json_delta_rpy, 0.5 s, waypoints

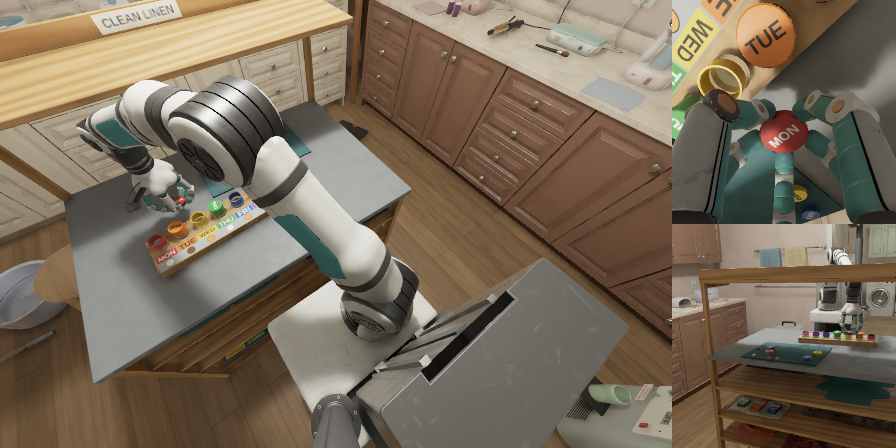R 620 271 91, 3 -4 -100, 100 -7 3, 36, tips 0 -25 146, 24 -8 147, 15 21 146, -15 22 147, -25 -8 146. Base. Camera -2 149 676, 43 -30 -85, -58 -82 0

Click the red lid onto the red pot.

{"arm": {"position": {"x": -62.5, "y": 87.9, "z": -0.1}, "rotation": {"roll": 1.4, "pitch": 0.3, "yaw": -1.1}, "grip": 0.14, "thumb": {"thumb_x": 0.0, "thumb_y": 13.6, "thumb_z": -6.8}, "index": {"index_x": -18.9, "index_y": 5.6, "index_z": -9.6}, "middle": {"middle_x": -10.1, "middle_y": -13.9, "middle_z": -8.2}, "ring": {"ring_x": 12.0, "ring_y": -17.6, "ring_z": -10.6}, "little": {"little_x": 17.0, "little_y": 6.0, "little_z": -8.0}}, "base": {"forward": -0.4, "left": 0.4, "turn_left": 0.0}}
